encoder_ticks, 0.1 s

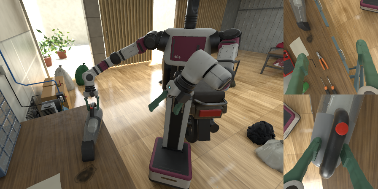R joints -8 65 56 -93 63 113, 311 -556 119, 22 11 -97, 44 -90 0, 40. L joints 66 -2 54 -143 106 -119, 515 -69 336, -6 -45 -89, -51 78 -36, 100. Torso joints 887. Camera 952 -36 639, -84 -24 -48, -26 96 -1
1954,2783,2682,993,2766,3333,40,2794,2030,2659,424,3258,695,100,887

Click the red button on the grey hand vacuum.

1954,2783,2683,993,2766,3334,40,2797,2030,2649,424,3251,690,100,887
